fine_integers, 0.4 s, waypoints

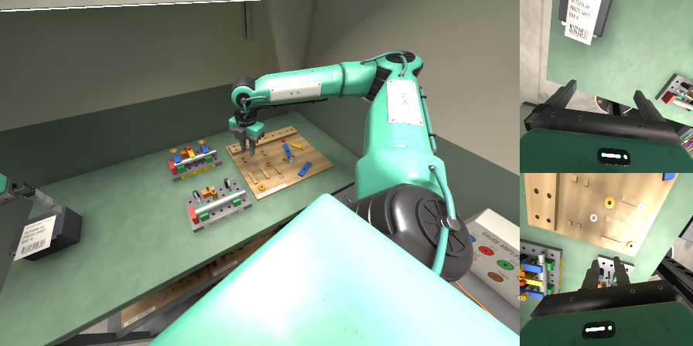R 513 -327 1023, 0 0 -100, -96 -28 0, 27. L 566 238 1093, 0 0 -100, 0 -100 0, 110. Base. Head -40 48. Camera 116 -51 1443, 51 -43 -75, -64 -77 0
51298,-32679,102267,-25144,18808,39,2721,56632,23756,109339,31411,3,-25,11000,0,0,0,-6950,8428

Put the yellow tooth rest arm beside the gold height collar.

51176,-41960,102042,-20540,23824,-12,2721,56627,23762,109325,31410,4,-20,11000,-3,6,2,-6942,8426
